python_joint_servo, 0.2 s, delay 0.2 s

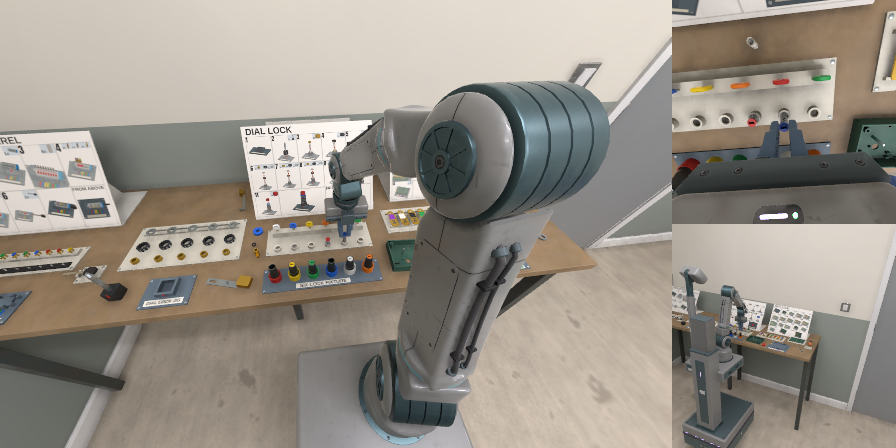R joints 10 8 21 121 -4 51 13, 443 64 60, 0 0 -100, 1 -100 0, 13. Torso joints 400. Base. Head -7 46. Camera 4 141 562, 69 -8 -72, -11 -99 0
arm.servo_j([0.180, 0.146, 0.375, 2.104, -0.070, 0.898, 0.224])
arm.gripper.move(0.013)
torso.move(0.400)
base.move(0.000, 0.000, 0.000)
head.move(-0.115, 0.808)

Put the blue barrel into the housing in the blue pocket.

arm.servo_j([0.156, -0.034, 0.402, 2.136, 0.013, 1.032, 0.227])
arm.gripper.move(0.001)
head.move(-0.114, 0.808)
